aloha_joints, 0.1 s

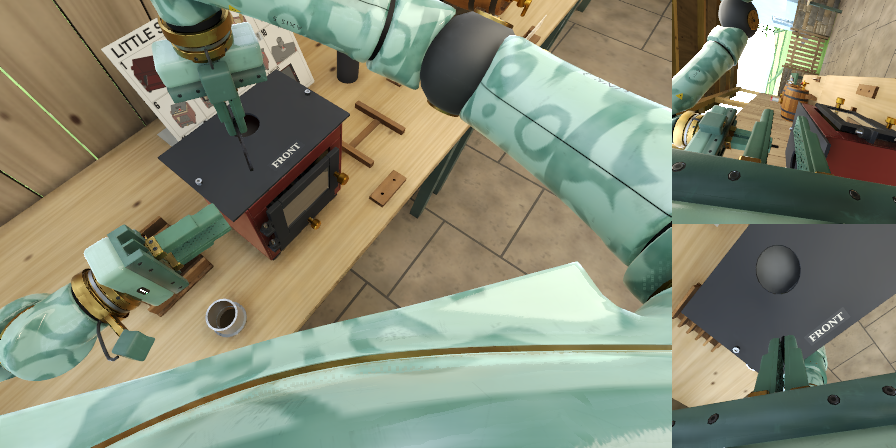R joints 77 0 -66 79 121 -140 -61, 460 41 317, 0 0 -100, 11 -99 0, 4. L joints 55 69 -103 135 -99 -30 69, 317 87 304, 43 -90 1, 0 -1 -100, 24. Torso joints 402. Base. Head -14 64. Camera 106 -15 658, 43 -11 -90, -25 -97 0
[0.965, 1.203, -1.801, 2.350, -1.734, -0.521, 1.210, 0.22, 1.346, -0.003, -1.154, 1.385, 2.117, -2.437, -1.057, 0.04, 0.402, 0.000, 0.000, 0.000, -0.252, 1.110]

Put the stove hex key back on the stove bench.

[1.003, 1.074, -1.693, 2.299, -1.488, -0.412, 1.016, 0.22, 1.376, 0.067, -1.153, 1.407, 2.173, -2.457, -1.312, 0.00, 0.401, 0.000, 0.000, 0.000, -0.252, 1.110]
